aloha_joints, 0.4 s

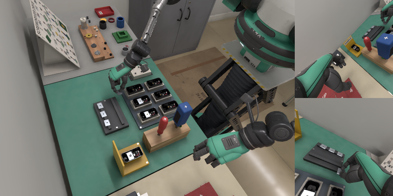R joints 60 50 -85 93 33 -45 75, 563 -195 857, 3 16 -99, 99 -13 1, 0, tips 15 38 125, 16 58 125, 7 44 64, -10 42 56, -22 41 51. L joints 109 82 -122 128 58 -46 45, 439 247 998, -1 -3 -100, -97 26 0, 54, tips 15 -12 124, 23 -81 125, 6 -81 126, -10 -40 66, -21 -40 59. Torso joints 347. Base. Camera 775 337 1584, -35 -49 -80, -89 45 11
[1.906, 1.427, -2.128, 2.241, 1.004, -0.801, 0.781, 0.56, 0.015, -0.012, 0.124, 0.023, -0.081, 0.125, 0.006, -0.081, 0.126, -0.010, -0.040, 0.066, -0.021, -0.040, 0.059, 1.051, 0.879, -1.479, 1.620, 0.577, -0.794, 1.300, 0.00, 0.015, 0.038, 0.125, 0.016, 0.058, 0.125, 0.007, 0.044, 0.064, -0.010, 0.042, 0.056, -0.022, 0.041, 0.051, 0.347, 0.000, 0.000, 0.000]

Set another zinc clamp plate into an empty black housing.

[1.907, 1.426, -2.127, 2.240, 1.007, -0.802, 0.779, 0.56, 0.015, -0.012, 0.124, 0.023, -0.081, 0.125, 0.006, -0.081, 0.125, -0.010, -0.040, 0.066, -0.021, -0.040, 0.060, 0.981, 1.083, -1.467, 1.914, 0.515, -0.809, 1.361, 0.00, 0.016, 0.051, 0.120, 0.018, 0.046, 0.121, 0.007, 0.045, 0.062, -0.011, 0.042, 0.056, -0.021, 0.042, 0.051, 0.347, 0.000, 0.000, 0.000]
